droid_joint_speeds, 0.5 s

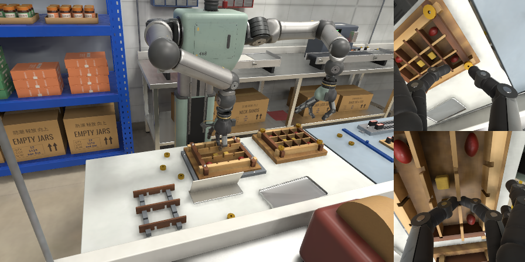R joints 92 13 -116 116 -64 -5 10, 356 -30 69, -8 1 -100, -100 0 8, 0, tips 0 -10 144, 23 78 145, 0 7 146, -23 79 145. L joints 131 85 -136 120 -84 0 -5, 378 455 171, 0 0 -100, 62 78 0, 28, tips 0 24 145, 23 -101 131, 0 -22 147, -23 -103 129. Torso joints 783. Base. Camera 1252 -458 713, -81 29 -50, 31 95 4

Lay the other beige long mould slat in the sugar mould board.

[-0.05, -0.01, -0.03, -0.04, 0.02, -0.04, -0.03, 1.00, 0.000, 0.000, 0.000, 0.000, 0.000, 0.000, 0.000, 0.000, 0.000, 0.000, 0.000, 0.000, 0.00, 0.00, 0.00, 0.00, 0.00, 0.00, 0.00, 0.78, 0.000, 0.000, 0.000, 0.000, 0.000, 0.000, 0.000, 0.000, 0.000, 0.000, 0.000, 0.000, 0.000, 0.000, 0.000, 0.000]
